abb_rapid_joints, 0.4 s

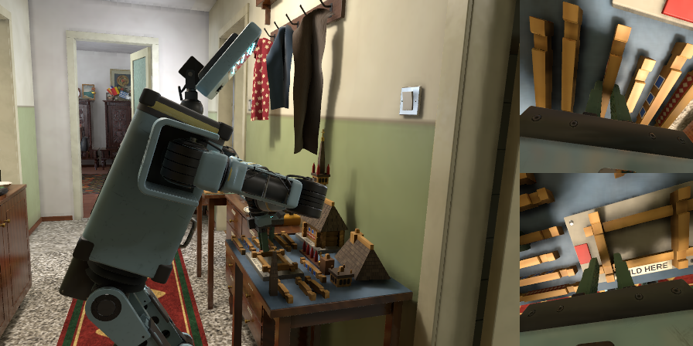R joints 97 3 -99 106 -118 88 106, 357 61 54, 17 0 -99, -1 -100 0, 25. L joints 96 48 -99 112 -110 75 -22, 423 217 14, 0 0 -100, -100 0 0, 14. Torso joints 437. Base. Camera -41 -1168 517, 29 94 -16, 96 -29 3
T_ROB_R: MoveAbsJ [96.6,3.1,-98.8,106.0,-118.0,88.3,106.0], vmax, fine, tool0;
T_ROB_R: g_MoveTo 25.1;
T_ROB_L: MoveAbsJ [96.0,47.7,-99.4,112.3,-109.8,74.5,-21.5], vmax, fine, tool0;
T_ROB_L: g_MoveTo 14.1;
Set_torso [437.1];
Set_base [0.0,0.0,0.0];

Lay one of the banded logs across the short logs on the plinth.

T_ROB_R: MoveAbsJ [100.4,11.7,-93.4,112.1,-105.0,99.1,127.1], vmax, fine, tool0;
T_ROB_R: g_MoveTo 28.1;
T_ROB_L: MoveAbsJ [98.2,48.0,-98.0,114.6,-107.7,77.2,-20.4], vmax, fine, tool0;
T_ROB_L: g_MoveTo 0.0;
